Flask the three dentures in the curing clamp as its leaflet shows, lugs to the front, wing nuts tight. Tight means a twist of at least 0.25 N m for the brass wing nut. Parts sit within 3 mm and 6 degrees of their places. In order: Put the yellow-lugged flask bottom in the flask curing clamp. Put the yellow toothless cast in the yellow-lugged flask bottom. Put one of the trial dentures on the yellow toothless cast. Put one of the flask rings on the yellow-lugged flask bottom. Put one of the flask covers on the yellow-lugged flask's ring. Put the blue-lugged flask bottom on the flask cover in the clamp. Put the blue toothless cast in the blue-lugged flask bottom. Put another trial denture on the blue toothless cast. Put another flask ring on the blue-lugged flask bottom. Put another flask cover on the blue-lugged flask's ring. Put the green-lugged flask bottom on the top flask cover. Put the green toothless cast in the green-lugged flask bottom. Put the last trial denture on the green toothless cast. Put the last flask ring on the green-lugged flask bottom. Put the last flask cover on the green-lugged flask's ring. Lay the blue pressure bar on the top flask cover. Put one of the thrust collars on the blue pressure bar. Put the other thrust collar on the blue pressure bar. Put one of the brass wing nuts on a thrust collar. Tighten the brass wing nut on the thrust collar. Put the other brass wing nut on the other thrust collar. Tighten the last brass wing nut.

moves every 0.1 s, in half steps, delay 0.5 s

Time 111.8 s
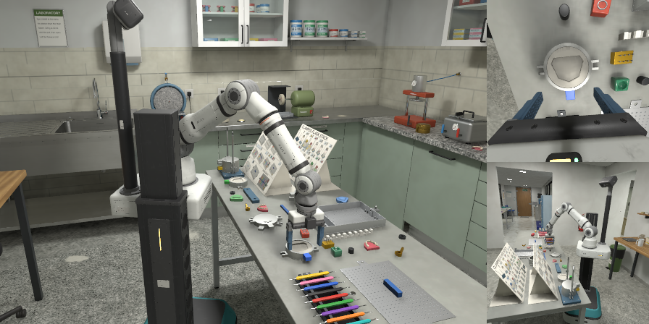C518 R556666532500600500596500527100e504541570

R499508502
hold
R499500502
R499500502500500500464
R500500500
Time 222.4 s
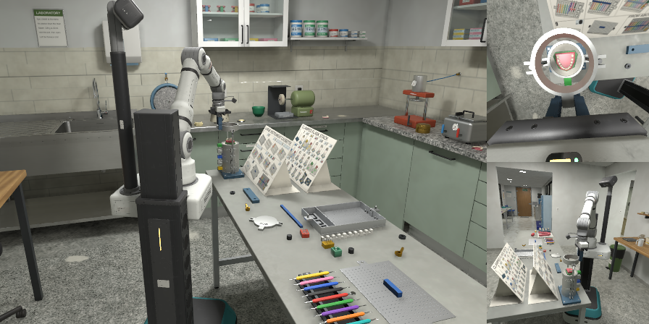C518 R471611756501600500528500404022e450513675

R500546500
R502562501
R500564500
R500554500
R500536500
R500522500
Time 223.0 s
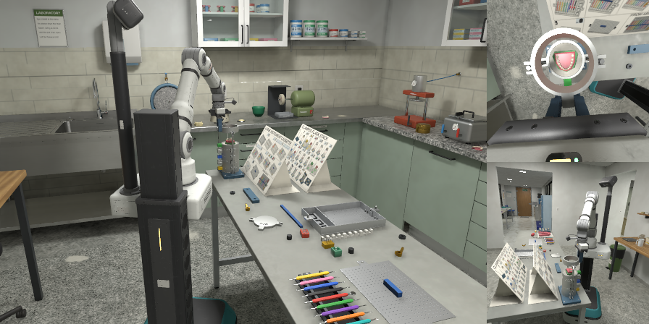C518 R471615756501600500528500404022e450514675

R500514500
R500506500
R500502500500500500500
hold
hold
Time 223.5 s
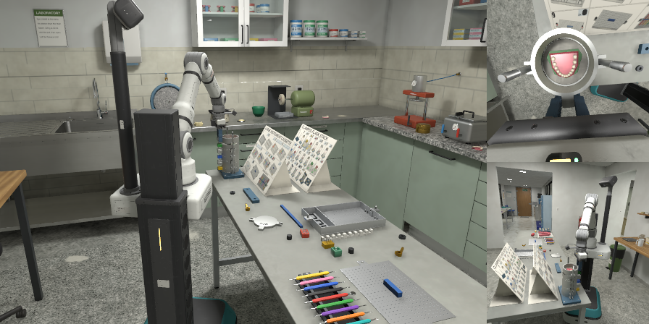C518 R471628756501600500528500404022e451519681

R500500500
R500500500500500500514
hold
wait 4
R500496500
R500476500
